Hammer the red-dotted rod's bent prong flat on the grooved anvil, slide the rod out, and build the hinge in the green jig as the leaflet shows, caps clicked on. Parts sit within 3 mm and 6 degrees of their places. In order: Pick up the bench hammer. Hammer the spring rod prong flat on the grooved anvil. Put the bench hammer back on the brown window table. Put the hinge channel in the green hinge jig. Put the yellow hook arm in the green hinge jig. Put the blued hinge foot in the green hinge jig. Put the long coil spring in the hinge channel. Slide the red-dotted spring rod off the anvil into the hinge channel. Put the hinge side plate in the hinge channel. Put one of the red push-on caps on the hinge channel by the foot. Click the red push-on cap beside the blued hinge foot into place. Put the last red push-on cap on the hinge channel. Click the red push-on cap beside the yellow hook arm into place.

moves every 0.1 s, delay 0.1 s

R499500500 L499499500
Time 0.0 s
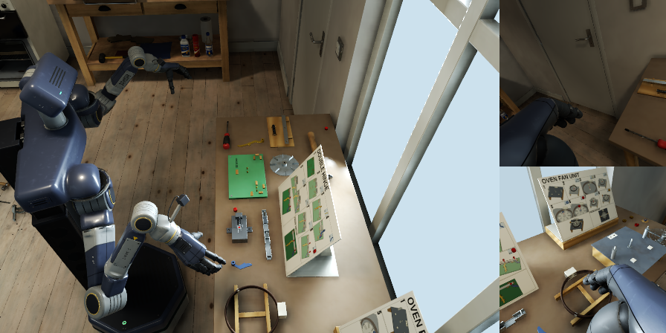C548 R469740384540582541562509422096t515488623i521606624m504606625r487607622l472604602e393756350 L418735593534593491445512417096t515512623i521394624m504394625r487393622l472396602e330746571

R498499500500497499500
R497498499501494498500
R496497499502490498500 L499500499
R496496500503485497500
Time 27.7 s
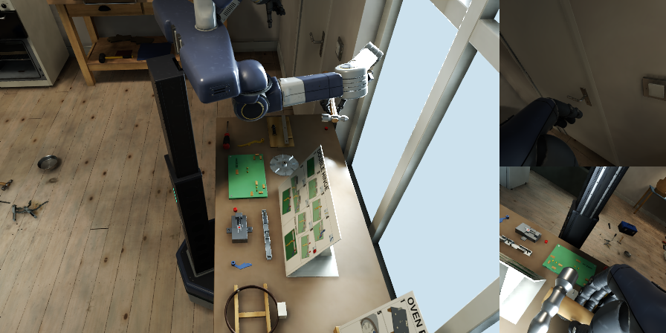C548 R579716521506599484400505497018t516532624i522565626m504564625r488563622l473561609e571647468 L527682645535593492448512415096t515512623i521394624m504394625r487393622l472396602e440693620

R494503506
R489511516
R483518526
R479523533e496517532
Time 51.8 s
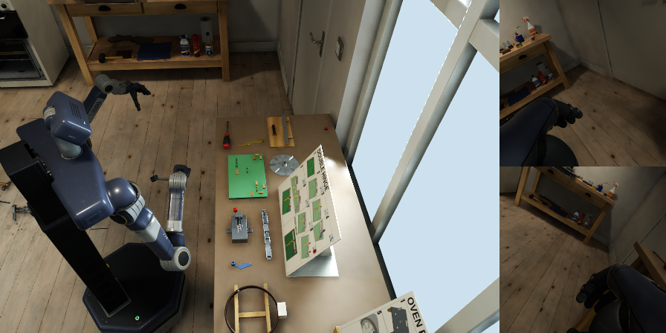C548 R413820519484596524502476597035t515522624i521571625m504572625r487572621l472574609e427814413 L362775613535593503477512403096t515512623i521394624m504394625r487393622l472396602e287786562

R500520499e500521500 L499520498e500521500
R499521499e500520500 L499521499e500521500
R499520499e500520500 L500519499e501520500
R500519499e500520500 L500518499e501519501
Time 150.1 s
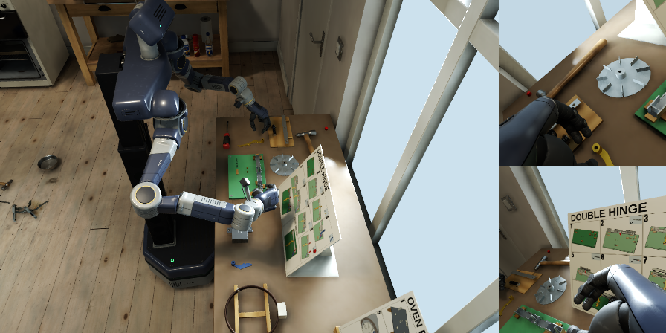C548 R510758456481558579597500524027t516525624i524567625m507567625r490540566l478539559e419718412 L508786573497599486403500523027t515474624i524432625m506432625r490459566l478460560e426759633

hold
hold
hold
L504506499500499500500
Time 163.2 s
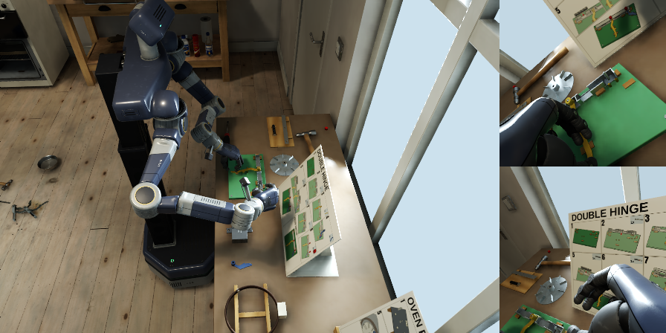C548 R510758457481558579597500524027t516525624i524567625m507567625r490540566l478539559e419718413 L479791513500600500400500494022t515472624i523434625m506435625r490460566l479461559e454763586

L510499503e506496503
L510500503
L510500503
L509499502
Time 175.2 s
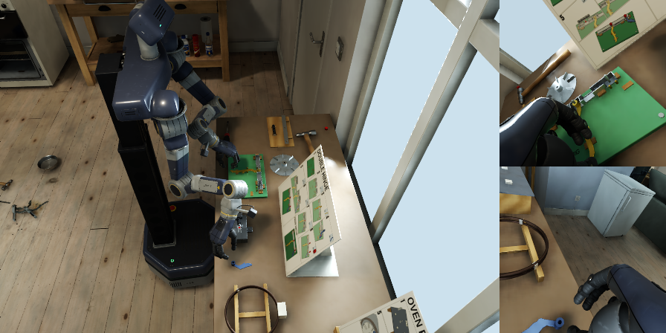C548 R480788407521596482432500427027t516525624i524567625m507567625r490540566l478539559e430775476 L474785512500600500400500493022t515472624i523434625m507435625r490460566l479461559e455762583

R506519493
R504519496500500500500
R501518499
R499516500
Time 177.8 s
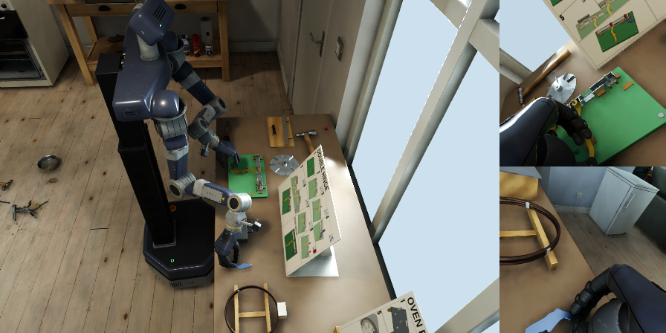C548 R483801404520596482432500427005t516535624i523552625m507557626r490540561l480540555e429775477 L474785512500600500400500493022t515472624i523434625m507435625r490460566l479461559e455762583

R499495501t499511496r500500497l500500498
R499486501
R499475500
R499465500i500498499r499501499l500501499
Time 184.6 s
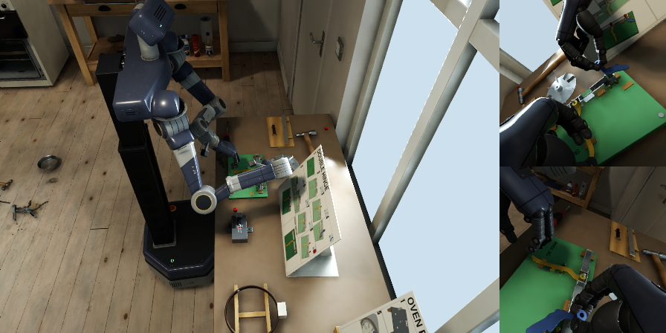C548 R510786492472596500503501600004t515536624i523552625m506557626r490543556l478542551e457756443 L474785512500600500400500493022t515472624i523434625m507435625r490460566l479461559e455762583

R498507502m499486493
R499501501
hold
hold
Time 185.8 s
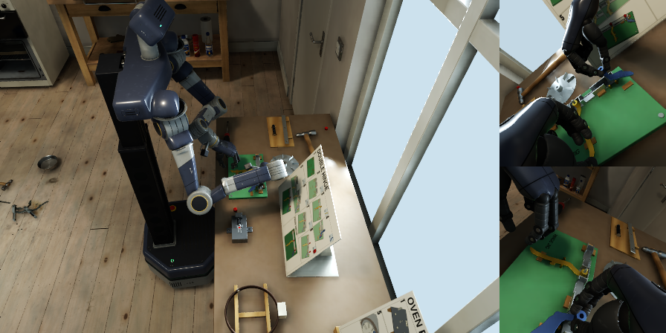C548 R510790493479598500505501600004t514535624i523551625m507557625r490543556l478542551e452759445 L474785512500600500400500493022t515472624i523434625m507435625r490460566l479461559e455762583

R497500502499501498500
R497499502500501498500
hold
hold
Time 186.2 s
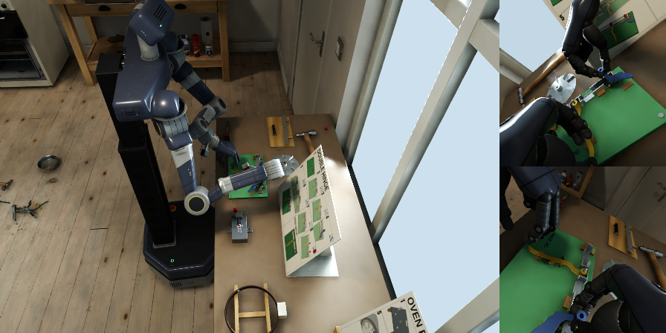C548 R509790493483599500508501600004t514535624i523551625m507557625r490543556l478542551e450761446 L474785512500600500400500493022t515472624i523434625m507435625r490460566l479461559e455762583

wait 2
R499500500501499500500
R499500500502498500500
R499500500502498500500t501517494
R498500501502498500500
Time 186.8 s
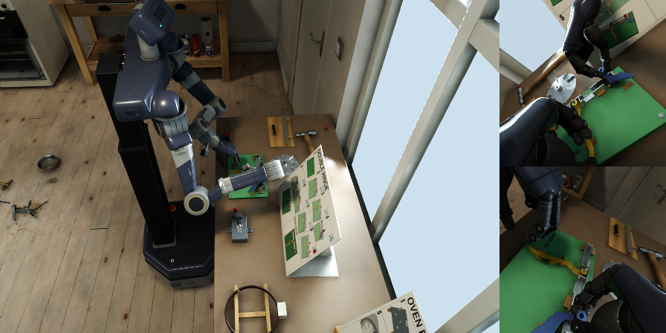C548 R509790493483598502506499600004t514535624i523551625m507557625r490543556l478542551e450761446 L474785512500600500400500493022t515472624i523434625m507435625r490460566l479461559e455762583

R498501501502498500500
R499503501
R499505501
hold
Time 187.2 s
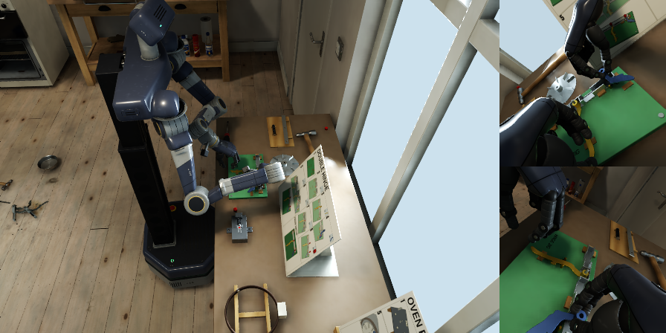C548 R509791493482598504504497600004t515535624i523552625m507557625r490543556l478542551e450761446 L474785512500600500400500493022t515472624i523434625m507435625r490460566l479461559e455762583

R499501500
hold
hold
R499502501
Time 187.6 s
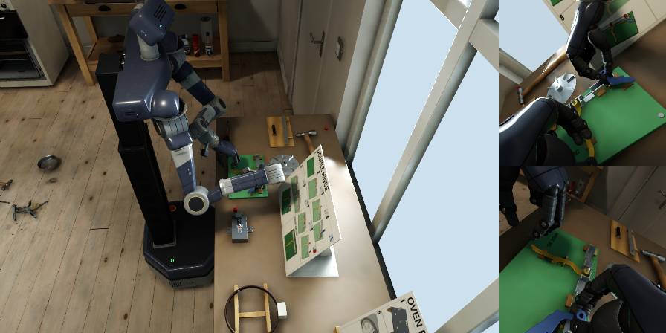C548 R509792493482598504504497600004t515535624i523552625m507557625r490543556l478542551e449761446 L474785512500600500400500493022t515472624i523434625m507435625r490460566l479461559e455762583

R499505501
R499505501
R499504501
R499503501
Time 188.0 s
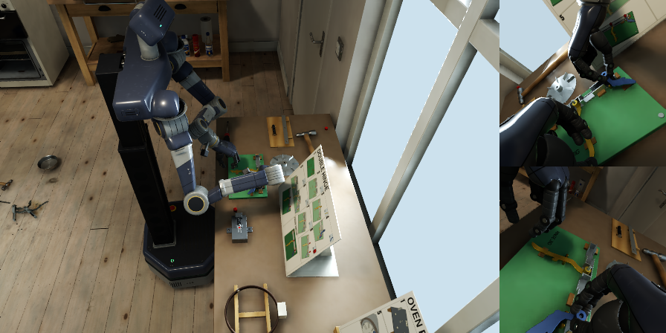C548 R509794493482598504504497600004t515535624i523552625m507557625r490543556l478542551e449762447 L474785512500600500400500493022t515472624i523434625m507435625r490460566l479461559e455762583

hold
hold
Rt500509497i500499500m499493497
Rt501500500i501500500m500499500
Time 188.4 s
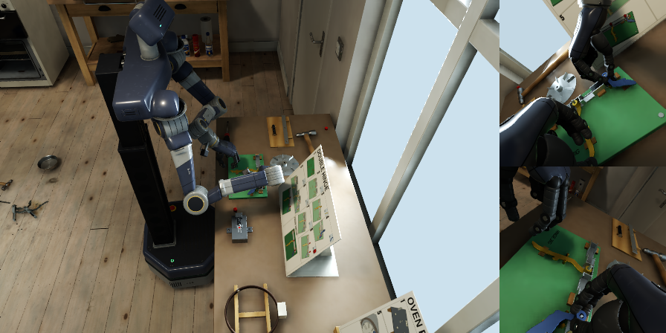C548 R509795493482598504504497600004t515535624i523552625m507557625r490543556l478542551e449762447 L474785512500600500400500493022t515472624i523434625m507435625r490460566l479461559e455762583

Rt500498500i500502500m500501500
Rt500497500i500503500m500503500
Rt500496500i500505500m500504500
Rt500492500i500511500m500508500r500499502l500499501
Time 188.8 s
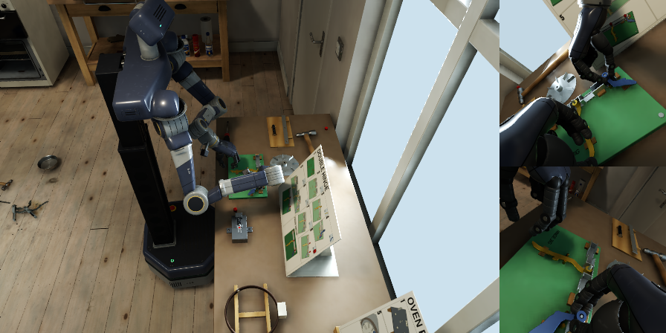C548 R509795493482598504504497600008t515534624i524554625m507558625r490543556l478542551e449762447 L474785512500600500400500493022t515472624i523434625m507435625r490460566l479461559e455762583

R499500500t500491500m499509500r500497503l501497503
Rt500490501i500508501m499509501r500498506l500498505
Rt500490501m499506501r500499504
Rt500490502m499505502r500500503l500500502
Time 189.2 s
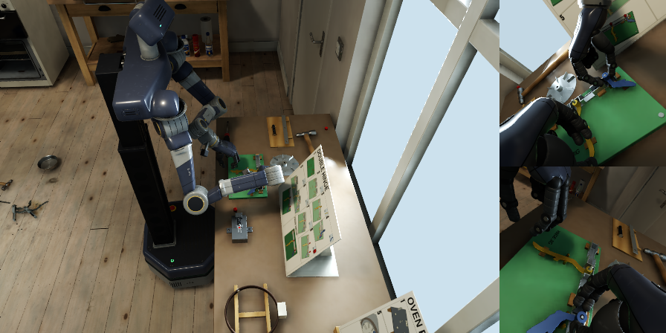C548 R509795493482598504503497600020t515531623i524565626m507567624r490540561l478539555e449762447 L474785512500600500400500493022t515472624i523434625m507435625r490460566l479461559e455762583

Rt500489502r500500502l501500502
Rt500493502m499501501r500500505l501500504
Rt500500501i499497499m500499500r500500503
Rt501507499i499494499m500496499r500500499l500501500
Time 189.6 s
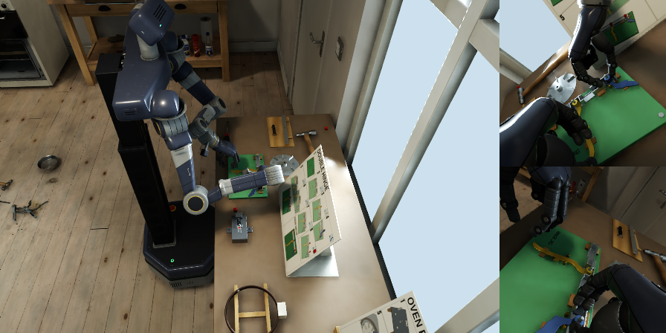C548 R509795493482598504503497600020t515531623i524565626m506568625r490540565l479539559e449762447 L474785512500600500400500493022t515472624i523434625m507435625r490460566l479461559e455762583

Rt501512497i499493498m500493498l501500497
Rt501508498i500496499r500500497l501500497 L499495501
Rt499492502i501505501m500501501r500500502l500500502 L499486501
Rt499487503r500500502l500500502 L499485500
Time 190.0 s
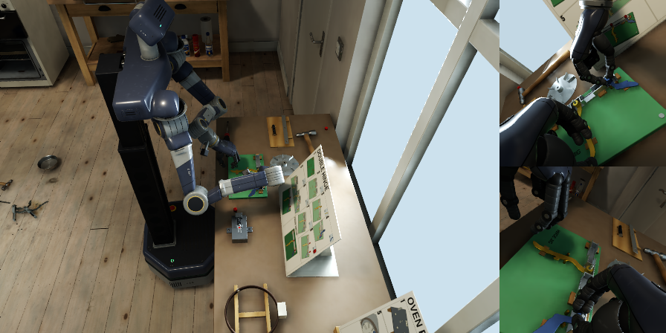C548 R509795493482598504504497600006t516539621i523559624m507562624r490540562l479539556e449762447 L474784512500600500400500493022t515472624i523434625m507435625r490460566l479461559e456762582

Rm500504502 L499492501
Rm499504502r500500502l500500501
Ri500501500
Rt500493502
R499500500t500492502m500504501
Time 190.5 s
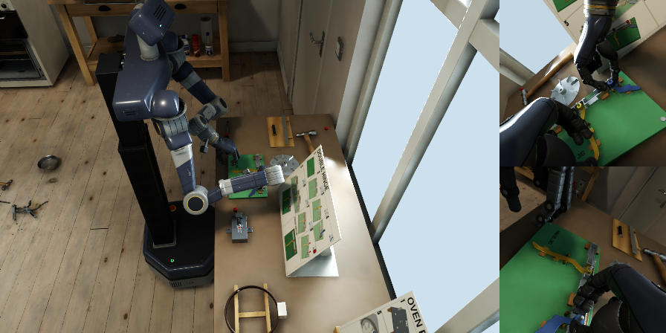C548 R509795493482598504504497600018t515532623i524565625m506564625r490540566l479539559e449762447 L474781512500600500400500493022t515472624i523434625m507435625r490460566l479461559e457761581

Rt500491502
hold
Rt500490502
R499500500
Rt500489502 Li500499500
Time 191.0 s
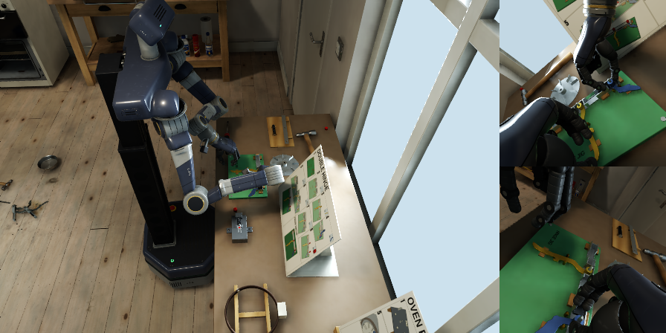C548 R509795493482598504504497600020t515531624i524565625m506567626r490540566l479539559e449762447 L474781512500600500400500493022t515472624i523434625m507435625r490460566l479461559e457761581

Lt500506502i500492502m499505497
Rt500489501m499500500 Lt500519503i498478503m498517482
Lt500532500i495469500m499522465
Rt500489501 Lt500533497i495470496m501515458
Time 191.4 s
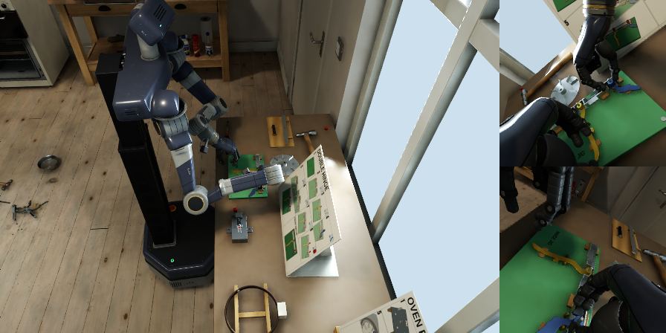C548 R509795494482598504503497600021t515530624i524565625m506567626r490540566l479539559e449762447 L474781512500600500400500493035t515484627i523419628m504447614r490460566l479461559e457761581

Rt500489502m500499500 Li494481495m501504469
Rt500489502 Li496491497
Lm500499495
Rt500488502 Lm500500498
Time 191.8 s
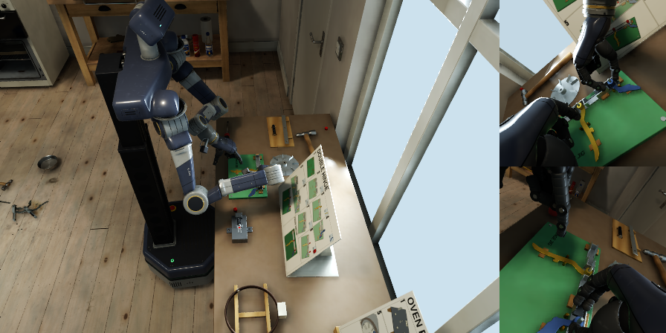C548 R509795494482598504503497600022t515529624i524565625m506566626r490540566l479539559e449762447 L474781512500600500400500493070t515511623i516395624m506456576r490460566l479461559e457761581

Rm500499499
Rt499488502
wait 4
Rt499487501
Lt501496501i500504501
R499493498 L504499508t500486501i499517502
R499481498 L510499518499500500500t500485501i499518502
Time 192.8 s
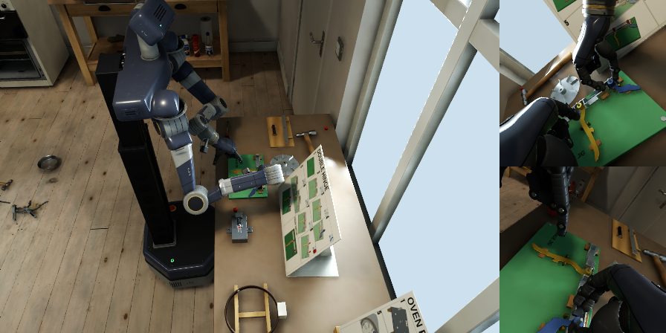C548 R509794494482598504504497600024t515527624i524565625m506565625r490540566l479539559e449762447 L474781512500600500400500494068t515509624i515397624m506456574r490460566l479461559e457761581

R499470498501502501500t500501500 L517499530498500500500t500488500i500515501
R499464496501505503500t500509499 L523499540498500500500t500489500i500512500
R500469492501509506500t501510499 L526499546498500500500t500487500i500511500e483507544
R500480488502513508500 L527499547498500499500t500487500i500511500e480505543
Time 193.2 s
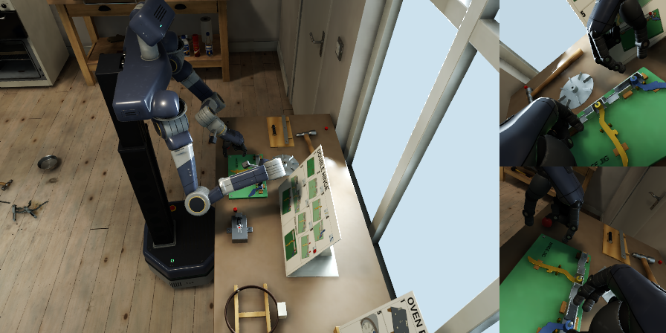C548 R509781491480598506509496599027t515523625i524565625m506565625r490540566l479539559e451760444 L483780526500600498400500494040t515492625i515418626m506456574r490460566l479461559e453764594

R500488485502515509500t500503500e497494490 L527500547498500499500t500489500i500512500e477505539
R500491484502515510500e495491485 L527500546498500500500t500491500i500511500e475503534
R500491484503515509500t500501500e495492488 L528500547498499500500t500491500i500506500e476501530
R500491484503515509500 L528499547498499500500t500499499i500504499
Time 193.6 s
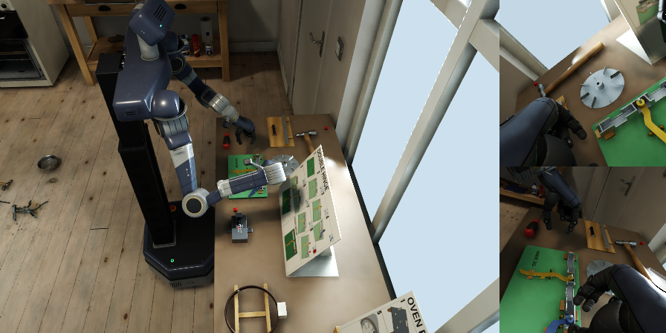C548 R509776485468594515532496595023t515528625i524565625m506565625r490540566l479539559e450757440 L495780547500600494400500494020t515479625i515431626m506456574r490460566l479461559e442766611

R500490484503515509500 L528499548498500500500t500501500i500502500
R500491485504515508500 L528499548498500499500t500499500i500503500
R500491484505515508500 L527500547498500499500t501491499i501508498m500500499r500499499l500500499e488493521
R499491484505515508500 L527500547498500500500t500499500i500500499r500500499
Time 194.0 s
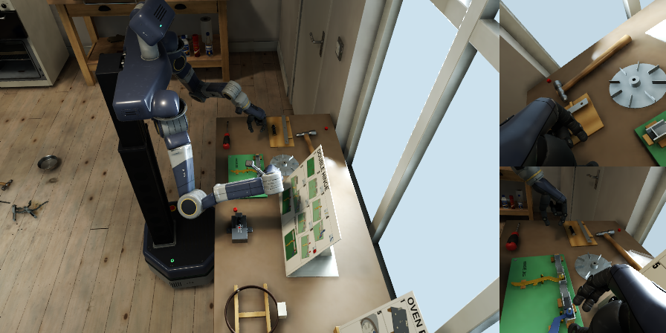C548 R510772478461588528553496584022t515528625i524565625m506565625r490540566l479539559e447756438 L508780568501600491400500494016t515476624i515434626m506456574r490460566l479461559e433765621

R499491484505515507500 L528499547498499500500t500498500i500498500m500500501r499500500l501500500
R499491484506515507500 L527499546498499499500m500500501r500500501
R499491484506515507500 L526500546498500499500l500500501
R499491484506515507500 L526501544498500500500e503487517
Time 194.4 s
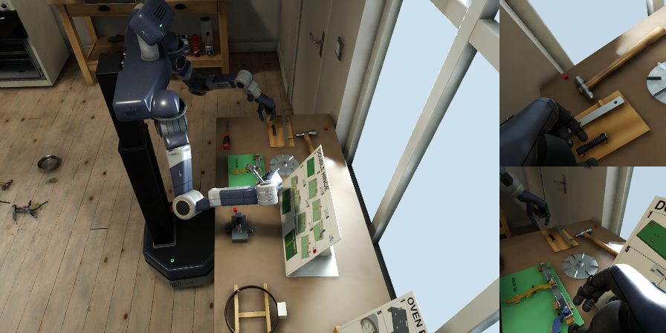C548 R510767471460579547574497567022t515528625i524565625m506565625r490540566l479539559e442757438 L521781591501599488400500494013t515473624i516434625m506456574r490460566l479461559e431760630

R499491484507515506500 L520507534
R499491484508515505500 L511515521
R498492484508515505500 L504513509499500499500
R497492483508515505500e489502501 L500505502
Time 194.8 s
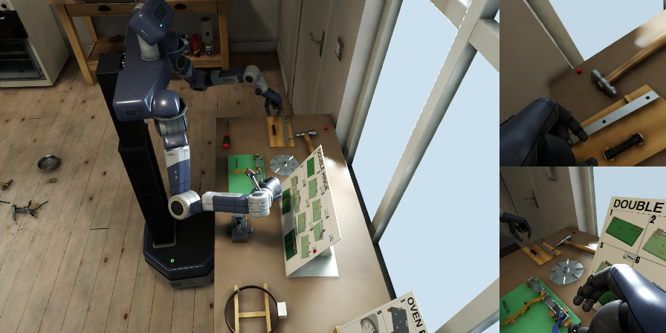C548 R510763464467569564588498548022t515528625i524565625m506565625r490540566l479539559e438759439 L527785601500599486400499494013t515473624i516434625m506456574r490460566l478461560e431759633

R497492484508514504500e489502501
R498492485507514504500
R499493488506512503500
R499494491505509502500 L499500500
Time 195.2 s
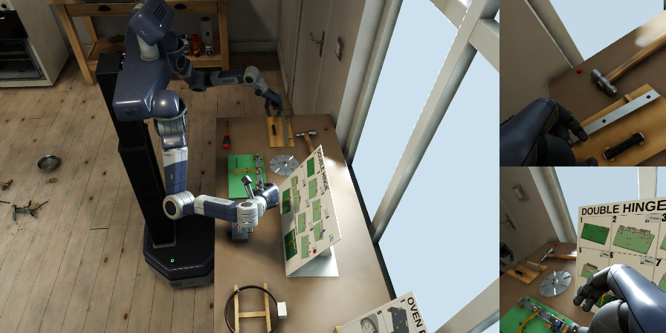C548 R510760458476561576595499530022t515528625i524565625m506565625r490540566l479539559e434760440 L527785601501599486400500494013t515473624i516434625m506456574r490460566l478461560e430759633

R499496495503505501500
hold
hold
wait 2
L499505492
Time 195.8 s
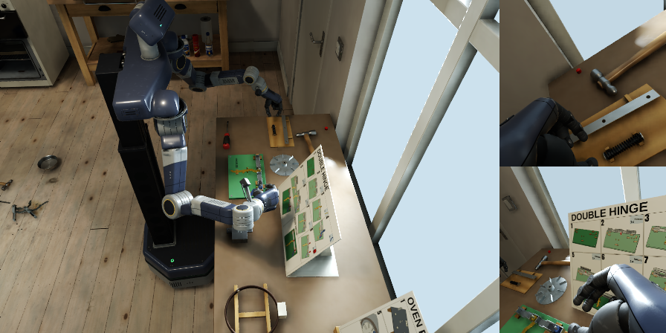C548 R510758457480557580597500524022t515528625i524565625m506565625r490540566l479539559e433761441 L527785601501599486400500494013t515473624i516434625m506456574r490460566l478461560e430759633

L500511483
L501515477501499500500
L501517477
L499520484
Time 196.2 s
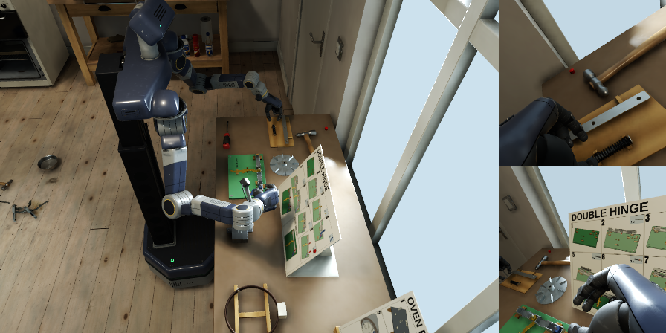C548 R510758457480557579597500524022t515528625i524565625m506565625r490540566l479539559e433761441 L528790595501599486400500493013t515473624i516434625m506456574r490460566l478461560e431761630

L499520493e497505495
R498499501 L499518498e496503498
L499516501
L499509501
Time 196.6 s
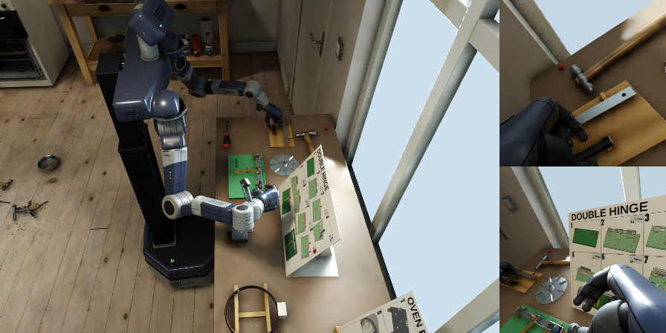C548 R510758456480557579597500524022t515528625i524565625m506565625r490540566l479539559e433761440 L528798590501599487400500493013t515473624i516434625m506456574r490460566l478461560e431763627

hold
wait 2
Lt500496500i500503500
Lt500495500i500504500
hold
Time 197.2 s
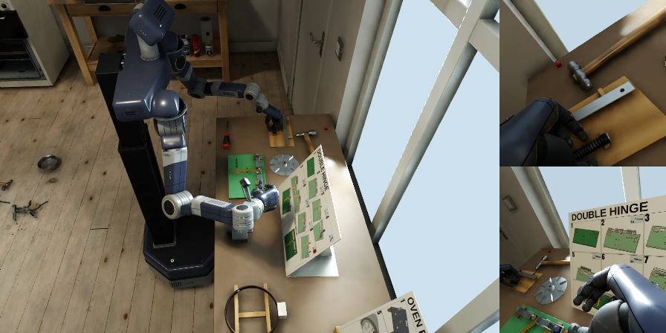C548 R510758457480557579597500524022t515528625i524565625m506565625r490540566l479539559e433761441 L528801590501599487400500493012t515473624i516434625m506456574r490460566l478461560e430764626

Lt500496500i500504500
Lt500496500i500504500
Lt500496500i500504500
Lt500495500i500501500
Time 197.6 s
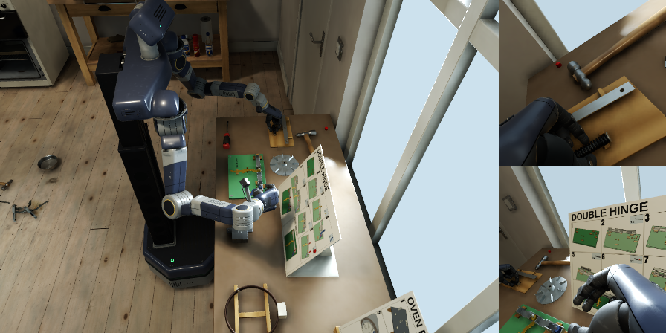C548 R510758457480557579597500524022t515528625i524565625m506565625r490540566l479539559e433761441 L528801590501599487400500493005t515468624i516439625m506456574r490460566l478461560e430764626

Lt500499500i500501500
Lt500495498i501506498m500500499r500500499l501500499
Lt501491497i502510497m500500497r500500497l501500497
Lt501489496i502512496
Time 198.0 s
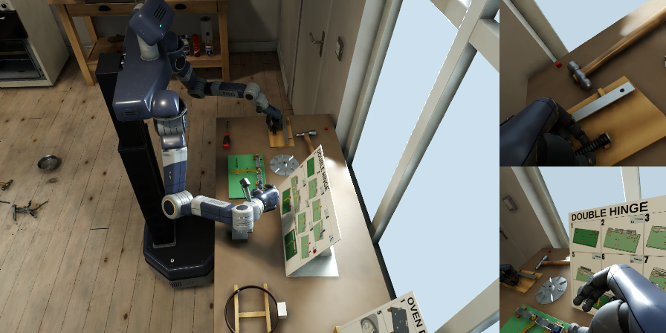C548 R510758457480557579597500524022t515528625i524565625m506565625r490540566l479539559e433761441 L528801590501599487400500493002t515465624i516441625m506456573r490460565l479461559e430764626

Lm500500497r500500497l501500497
Lm500500497r500500497l501500497
Lm500500497r500500497
Lm500500497r500500497l500500498
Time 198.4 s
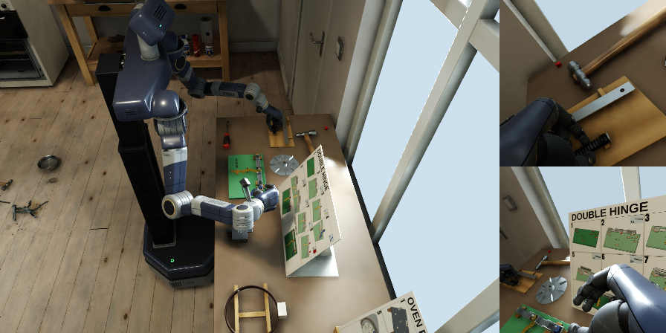C548 R510758457480557579597500524022t515528625i524565625m506565625r490540566l479539559e433761441 L528801590501599487400500493001t516465624i516441625m506456569r490460561l480461555e430764626

L499499500m500500497r500500497l500500498
L499491500
L499482501m500500497r500499497l500499498
L499472501
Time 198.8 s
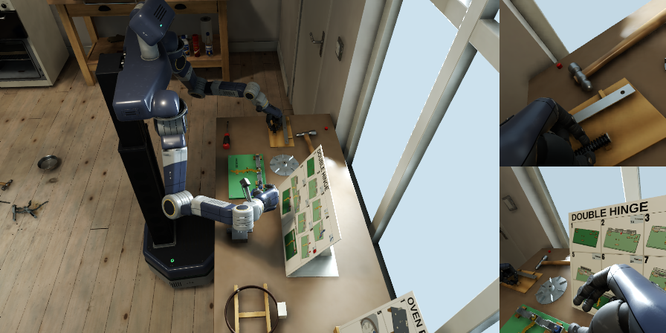C548 R510758457480557579597500524022t515528625i524565625m506565625r490540566l479539559e433761441 L528797590501599487400500493001t515465624i516441625m506456566r491460558l479461553e431763627

L498465499m500500497
L495464491r499499499l500499499e514489508
L492468481e516491505
L487480468m500499499r499499499e514497496
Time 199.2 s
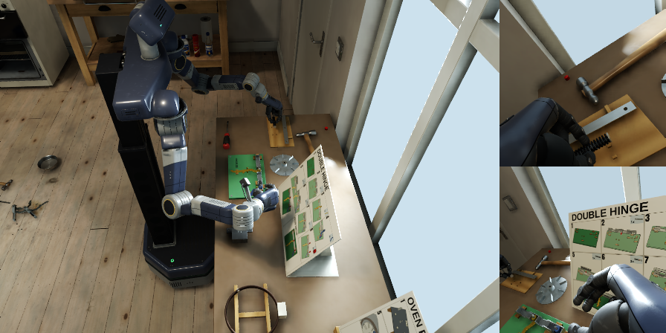C548 R510758457480557579597500524022t515528625i524565625m506565625r490540566l479539559e433761441 L527784587501599487400500493001t515465624i516441625m506456564r490459557l479459551e435760629

L483492457e512503488
L481498453e512504484
L481499453e513504483
L481499453e516502482
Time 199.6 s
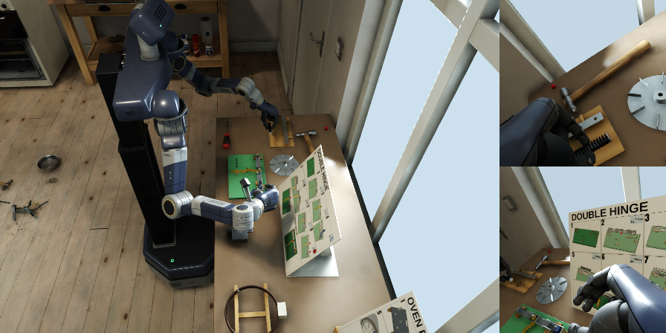C548 R510758456480557579597500524022t515528625i524565625m506565625r490540566l479539559e433761441 L520780566501599487400500493002t515465624i516441625m506455563r490458556l478459551e442761623

L481500454e517501480
L481500454e519500478
L481500454e520499476
L482503456e518498476
